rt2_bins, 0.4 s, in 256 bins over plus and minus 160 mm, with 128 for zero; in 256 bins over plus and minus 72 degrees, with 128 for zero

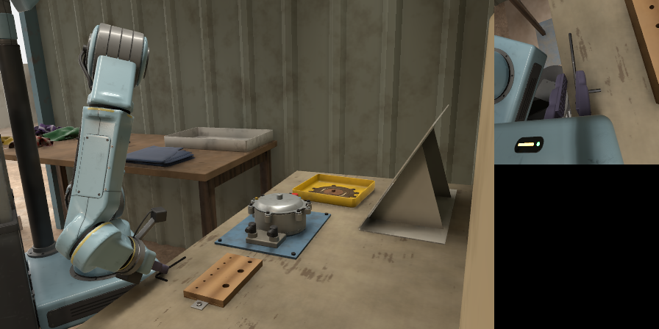R 121 -266 14, 69 34 -63, 44 -90 0, 15. Base. Camera -103 -985 405, 51 83 -24, 85 -53 -4

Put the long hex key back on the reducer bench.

0 129 125 144 127 130 128 202 128 128 128
